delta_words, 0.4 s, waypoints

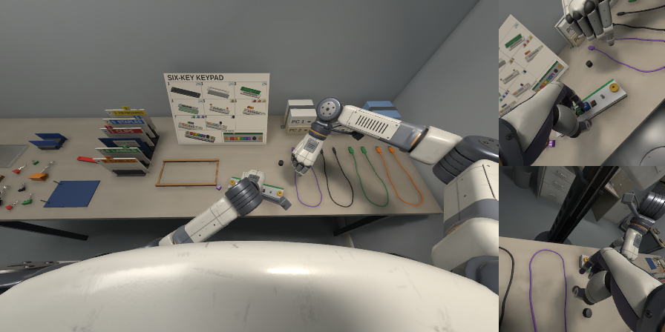R 200 536 318, 0 100 0, -57 0 -82, 16, tips 14 25 124, 15 69 125, 6 44 74, -10 40 66, -22 39 59. L 28 573 248, 0 100 0, -26 0 -96, 15, tips 15 -26 125, 15 -69 125, 6 -43 73, -10 -40 66, -22 -39 59. Base. Head 0 58. Camera 628, 0 85 53, 100 0 0

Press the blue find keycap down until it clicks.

R right 0 close 1t500499500i500499500m500500500r500500500l501500499 L down 12 open 1t500500500i500500500m500500500r500500500l500500500 B500500500 E500500
